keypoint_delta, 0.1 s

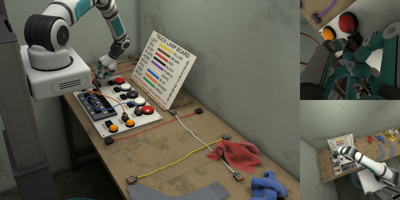R -282 833 1527, -55 82 -14, 48 17 -86, 15, tips 0 -22 152, 25 -8 108, -4 -5 133, -6 16 144, 20 7 93. Base. Camera 894, 0 54 84, 100 -1 0

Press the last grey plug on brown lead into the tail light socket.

R500504499508503488494498513t500520490i500500501m500500500r505481489l499500501 B500500500
